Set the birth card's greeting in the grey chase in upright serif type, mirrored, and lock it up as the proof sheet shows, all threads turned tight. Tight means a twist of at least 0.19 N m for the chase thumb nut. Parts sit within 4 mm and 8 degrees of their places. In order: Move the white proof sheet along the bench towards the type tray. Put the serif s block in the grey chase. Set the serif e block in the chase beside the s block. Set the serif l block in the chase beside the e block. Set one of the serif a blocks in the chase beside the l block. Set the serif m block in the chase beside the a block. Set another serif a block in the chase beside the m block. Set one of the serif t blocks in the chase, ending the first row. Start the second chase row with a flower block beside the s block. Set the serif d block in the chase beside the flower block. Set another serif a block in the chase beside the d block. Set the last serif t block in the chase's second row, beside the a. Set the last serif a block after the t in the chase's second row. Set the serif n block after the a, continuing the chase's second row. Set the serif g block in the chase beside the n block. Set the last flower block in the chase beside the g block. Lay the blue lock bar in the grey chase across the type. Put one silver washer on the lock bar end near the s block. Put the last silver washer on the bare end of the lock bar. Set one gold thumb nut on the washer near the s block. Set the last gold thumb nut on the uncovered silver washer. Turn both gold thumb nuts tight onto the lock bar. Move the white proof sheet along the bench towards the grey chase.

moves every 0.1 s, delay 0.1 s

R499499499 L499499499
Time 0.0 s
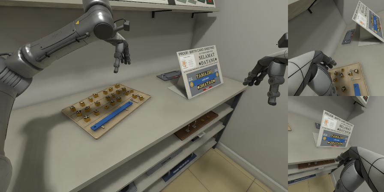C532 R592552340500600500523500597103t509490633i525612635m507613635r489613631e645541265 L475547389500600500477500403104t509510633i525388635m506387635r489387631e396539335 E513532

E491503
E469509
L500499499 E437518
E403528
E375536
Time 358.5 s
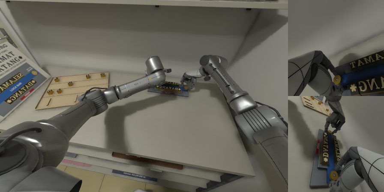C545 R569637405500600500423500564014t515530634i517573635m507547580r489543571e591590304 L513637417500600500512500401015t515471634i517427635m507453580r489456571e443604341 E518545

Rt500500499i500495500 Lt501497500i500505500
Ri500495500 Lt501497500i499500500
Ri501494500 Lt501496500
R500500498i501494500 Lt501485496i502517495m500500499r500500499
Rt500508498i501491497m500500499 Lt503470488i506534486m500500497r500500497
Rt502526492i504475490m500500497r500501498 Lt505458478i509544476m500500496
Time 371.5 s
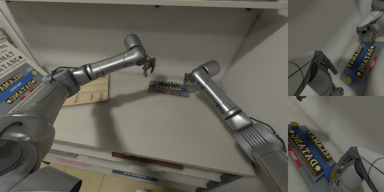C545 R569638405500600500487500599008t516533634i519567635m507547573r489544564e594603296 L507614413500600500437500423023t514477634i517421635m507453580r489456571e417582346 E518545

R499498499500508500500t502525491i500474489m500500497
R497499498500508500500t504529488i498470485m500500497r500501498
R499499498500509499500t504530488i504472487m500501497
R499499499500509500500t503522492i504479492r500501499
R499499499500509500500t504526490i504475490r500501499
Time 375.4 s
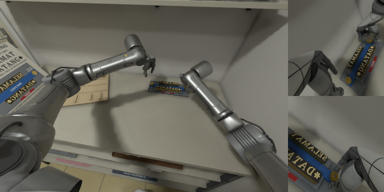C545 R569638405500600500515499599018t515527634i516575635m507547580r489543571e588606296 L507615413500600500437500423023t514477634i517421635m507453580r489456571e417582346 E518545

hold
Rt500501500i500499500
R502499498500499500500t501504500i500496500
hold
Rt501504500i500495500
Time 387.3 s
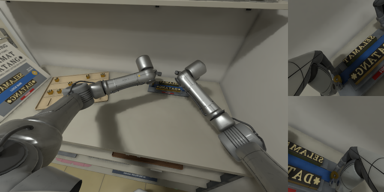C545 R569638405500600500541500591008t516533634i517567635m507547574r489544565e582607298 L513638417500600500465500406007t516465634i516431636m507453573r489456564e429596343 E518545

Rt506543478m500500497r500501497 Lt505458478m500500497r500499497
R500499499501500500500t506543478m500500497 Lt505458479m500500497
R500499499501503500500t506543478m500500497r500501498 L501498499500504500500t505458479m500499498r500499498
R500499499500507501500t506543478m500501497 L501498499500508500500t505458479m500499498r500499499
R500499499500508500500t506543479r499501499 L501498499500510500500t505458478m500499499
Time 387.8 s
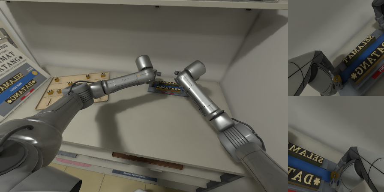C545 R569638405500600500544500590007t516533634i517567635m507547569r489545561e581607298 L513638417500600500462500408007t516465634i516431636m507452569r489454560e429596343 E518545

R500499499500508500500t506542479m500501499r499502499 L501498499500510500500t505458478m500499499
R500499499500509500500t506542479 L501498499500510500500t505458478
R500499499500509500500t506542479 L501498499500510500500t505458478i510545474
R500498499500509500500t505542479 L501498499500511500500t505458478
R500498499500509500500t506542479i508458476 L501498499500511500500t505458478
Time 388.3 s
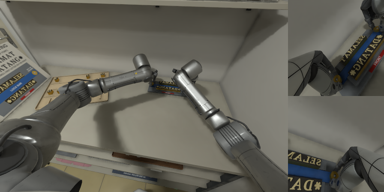C545 R569638405500600500558500582008t516533634i518567635m507548568r488547560e578607300 L513638416500600500447500415008t516465634i516431636m507451567r489454560e427594344 E518545

R500499499500509500500t506543479 L499498500500510500500t505458478
R500499499500509500500t506543478 L499498500500509500500t505458478e499491504
R500499499500509500500t506543478 L500498500500507500500t505458479
R500499499500509500500t506543478 Lt505459479
Rt506543478 Lt505459479
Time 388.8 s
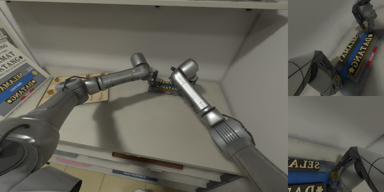C545 R569638405500600500570500572008t516533634i518566635m507548568r488547560e574605301 L513638416500600500435501424008t516465634i516430636m507451567r489454560e425591345 E518545

Rt506543478 Lt505459479
R501499498t506543478 Lt504459479
Rt506543478 Lt504459479
Rt504533486i505467484 Lt503467486i507536484
Rt501512497i501488496 Lt501488497i502513497
Rt500499500i500501500 Lt500501500i500499500
hold
Ri500501500 Li500498500
R500499499500501500500t500500499 Lt500500499
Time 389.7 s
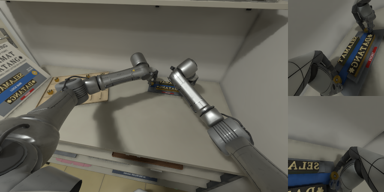C545 R569638405500600500572500570011t515531634i518568636m507548568r488547560e573605302 L513638417500600500435500424011t515468634i516429636m507451567r489454560e424591345 E518545

Rt500498500i500502500 Lt500501500i500497500
Rt499494500i499507500m500499504r500498503 Lt499507500i500495500m500501503r500501503
Rm500499506r500499505 Lm500502507r500502506
Rt500497500i499504500m500500506r500499506 Lt499504500i500499500m500501509r500503507
Ri499500500m500500507r501499506 Lm500501508r500502507
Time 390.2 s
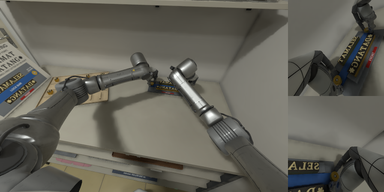C545 R569638405500600500572500569018t515526634i517575636m507547571r489546563e572604302 L513638417500600500435500424019t515473634i516424636m507452571r489455563e424591345 E518545

Rt500501500m500500506r501499505 Lt500499500m500500502r500501505
Rm500500502r500498504 Lm500500502
R501498498m500500502r500499503 Lm500500502
Lr500500501
Lm500500502
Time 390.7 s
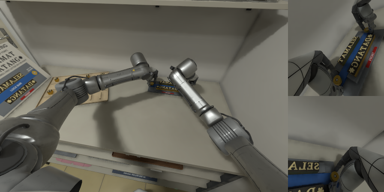C545 R569638405500600500572500569019t515526634i516575636m507547578r489544570e572604302 L513638417500600500435500424018t515474634i516425636m507453578r489457570e424591345 E518545

Rm499500502
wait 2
R501490499t500497500i500503500 L500490499t500503500i500497500
R501481498500499500500i500504500 L500480498t499504500
R505472496500496500500e511491503 L496471496500499501500
R510467493500492500500e519492501 L491467494500498501500
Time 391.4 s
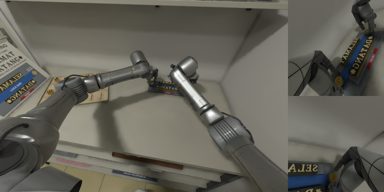C545 R569634405500600500572500570021t514524634i517577636m506547581r489544571e573603303 L513634416500600500435500424021t514476634i516423636m507453580r489457571e424589345 E518545

R516466490500487500500t500499500e528493497 L487466492500497500500
R519470489500484500500e533493494 L484470490500496500500
R518476490499485500500 L485476491
R514483492499489501500 L488483493499498501500
R508491495500494501500 L493491496
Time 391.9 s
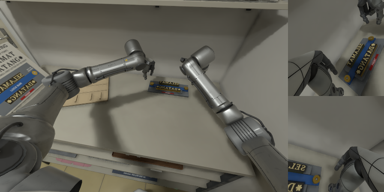C545 R577619401501600500555499584024t514523634i517579636m506547581r489544571e587601300 L506619413500600501439501421023t514477634i516422636m507453580r489457571e416583346 E518545

L498496498
L500498499500500500500
hold
Li500499500
Lt499503501i500495501m499500505
Lt498513502i501484502m498496522
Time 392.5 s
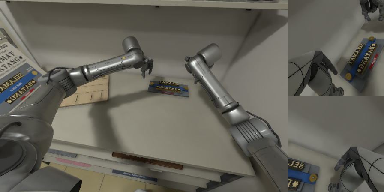C545 R579617400500600500550500587024t514523634i517579636m506547581r489544571e590601299 L504616412500600500440500420024t514477634i516422636m507453580r489457571e414581345 E518545

Lt496524501i504478501m497474545
Lt496527498i507475498m499448548
Lt497520497i506483498m501440531
L501499498i505489497m502463509
Li503496499m502481500
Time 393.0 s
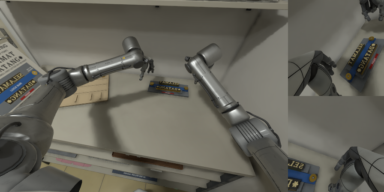C545 R579617400500600500550500587024t514523634i517579636m506547581r489544571e590601299 L504616412500600500440500420091t509506634i523391636m505407635r489457571e414581345 E518545

hold
hold
Le498484504
Le495468507
Le494460507
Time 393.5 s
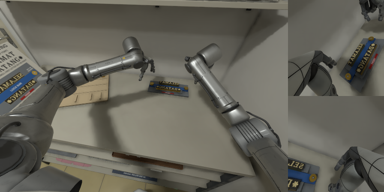C545 R579617400500600500550500587024t514523634i517579636m506547581r489544571e590601299 L504617412499600500440500420104t509510633i526388635m507388635r489457571e414579346 E518545

Le497462506
Le500464505
Le503463505
Le504463504
Re499498502 Le507465503
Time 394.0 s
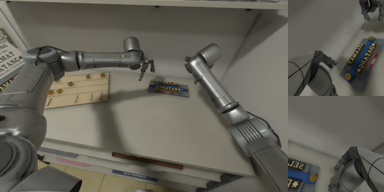C545 R579617400500600500550500586024t514523634i517579636m506547581r489544571e590601299 L504617412499600500440500420104t509510633i526388635m507388635r489457571e411558348 E518545

Le508467502
Le509476502
hold
L500499499
hold
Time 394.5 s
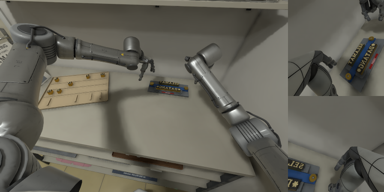C545 R579616400500600500550500586024t514523634i517579636m506547581r489544571e590601299 L504616412499600500440500420104t509510633i526388635m507388635r489457571e413544349 E518545

hold
hold
B499505500
B498517500
B496531500
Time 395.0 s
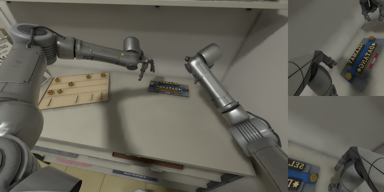C545 R578617400499600500550500587024t514523634i517579636m506547581r489544571e589601299 L503616412499600500440500420104t509510633i526388635m507388635r489457571e413544349 E518545

B494543501
B493552501
B492558501
B492561501
R501499499 B492559501
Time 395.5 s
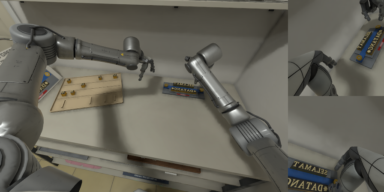C545 R578616400500600500550500587024t514523634i517579636m506547581r489544571e593601299 L504617412500600500440500420104t509510633i526388635m507388635r489457571e416544348 E518545

B493555501
B494547501
B495536501
B497523501
hold
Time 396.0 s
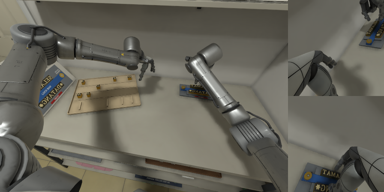C545 R580616400500600500550500586024t514523634i517579636m506547581r489544571e593600299 L505617412500600500440500420104t509510633i526388635m507388635r489457571e416544348 E518545

hold
hold
hold
hold
hold
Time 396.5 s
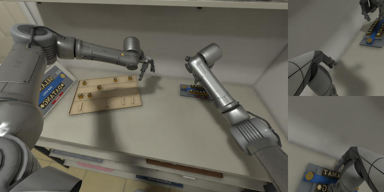C545 R578616400500600500550500587024t514523634i517579636m506547581r489544571e589600299 L504616412499600500440500420104t509510633i526388635m507388635r489457571e413544349 E518545

hold
hold
R503499496t500502500i499497500 L492493497500497500500t501495501i500502500m500502500
R504499494501501500500t501505500i500494499 L480487495500492500500t501492501i500505501m500506500
R505498490501502501500t501508501i500494500 L466483493500488500500t502490501i500508500m500509500
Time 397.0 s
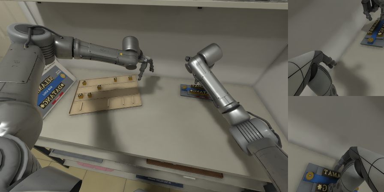C545 R579617400500600500550500586022t514524634i516578636m506547581r489544571e590601299 L501615412500600500442500418101t509508634i525391636m507389635r489457571e412544348 E518545

R508498486501503501500t501504500i500494500 L456483492500484500500t502490500i500506499m500511500
R512499482502504501500t501504500i500496500 L448481491500480500500t502490500i500504498m500511500
R514500479502504501500t500504499i500496499 L443479490500478500500t502490500i500505499m500511500e467485478
R517500476502505501500t501518495i502483495m500500497r500500498 L439477490500477501500t502490500i500507500m500511500e467483475
R519500474502506502500t500501500i500498500m501500500r500499500 L439477490499477501500t502490500i500510500m500511500e469484474
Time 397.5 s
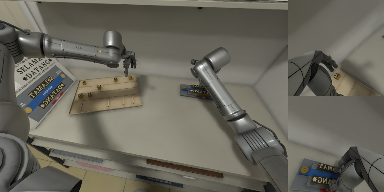C545 R585616392498600504556498583010t516532634i517570635m506547580r489544571e594606294 L475605408500600501473501404072t512492634i525401635m507406635r489457571e394538338 E518545

R520500471502506502500t500507498i501493498m500500499r500500499 L439477490499477501500t502490500i500511500m500511500e472486474
R521499469503507502500t501517493i503483493m500500498r500500498 L439478490499477501500t502490500i500511500m500511500e474487473
R522500467503507501500t499495501i499505501m500500501r500500501 L439478489499477501500t501491500i500511500m500505500e476487472
R524500466503508501500 L439478489499477501500t500498500i500510500m500505500
R525500465503508502500m500500502 L439477490500477501500t500498500i500505500
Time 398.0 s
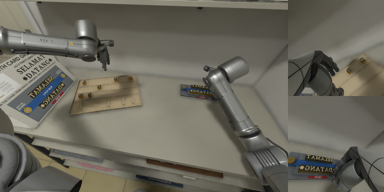C545 R595616376496599510566494575000t517541632i518560633m507547579r489543570e602615282 L443594403501600500515500401041t514477634i525418635m507420635r489457571e378530323 E518545

R525501464503508502500 L439477490500477501500t500498500
R524500464503508501500t500499501 L439477490499477501500t501483496i499507498m500508497r500499498
R525500464503508501500e512511472 L439477490499476501500t500499500i500501500m500501500r500499500
R525500465503508501500e512510471 L438477490500476501500m500499501r500500501
R524500466503508501500e510510472 L438477490500477501500
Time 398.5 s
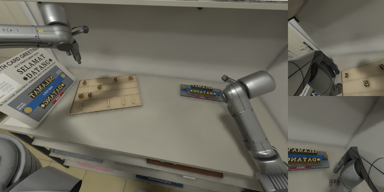C545 R608617358496598518576492564009t516532634i517568635m507547580r489543572e608624267 L410583399501600500555500416028t515470633i525425635m507426634r489456570e368526307 E518545

R523500467503507501500 L439477490500477501500
R522500468503507501500 L438477490499476501500
R520500470503507500500 L438478490499476501500
R519500473503506500500 L439477490500477501500
R517500476503505500500 L439478490500477501500
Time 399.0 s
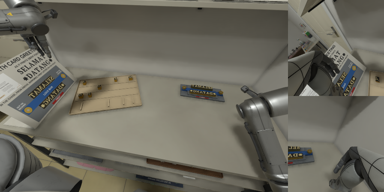C545 R620617342497597525584489553009t516533634i517568635m507547580r489543572e612629252 L377571394501600500584500446035t514475634i525423635m507424636r489457572e363524297 E518545

R515500478502505500500 L440478490500477501500
R513501481501504500500 L447480491500480501500
R511501485501504500500 L454483492500483501500
R507500489 L465487494500486501500
R504500493501502500500 L476490495500490501500
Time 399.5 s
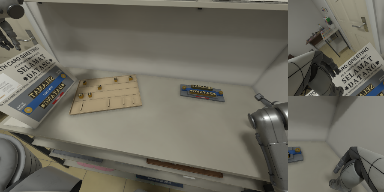C545 R626617333499596529588487546009t516533634i517568635m507547580r489543572e613632242 L349562390501600500598499480035t514475634i525423635m507424636r489457572e362524295 E518545

R503500496 L488494497500495501500
hold
L501498499
R500499499
R501499498 L499499499500500499500
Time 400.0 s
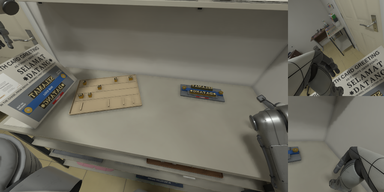C545 R627617332499596530588487545009t516533634i517568635m507547580r489543572e613632241 L344560389500600500599500486035t514475634i525423635m507424636r489457572e363524296 E518545

R505499492501501500500 L492505499499500496500
R510499484502503500500e504501486 L483511500499500491500
R517500474503506500500 L475518501499500486500
R524500465504508500500 L469523502498500483500
R528500458505509500500 L467528502497500482500e510504522
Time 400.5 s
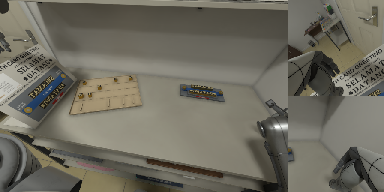C545 R633617324501594533591485539009t516533634i517568635m507547580r489543572e614633235 L336566390516599498598484486035t514475634i525423635m507424636r489457572e363524298 E518545

R530501455505510500500 L471530502498500483500
R530501457505510499500 L487530501500500489500
R527501461504509499500 L502530498500500495500
R520500469503507499500e497501473 L508522497
R514500479502505499500 L508514497
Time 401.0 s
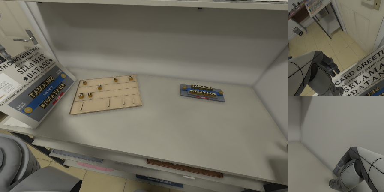C545 R647617303508591540596482522009t516533634i517568635m507547580r489543572e611636214 L330582391537593494592462487035t514475634i525423635m507424636r489457572e366527306 E518545

R508500489 L506508498
hold
hold
hold
hold
hold
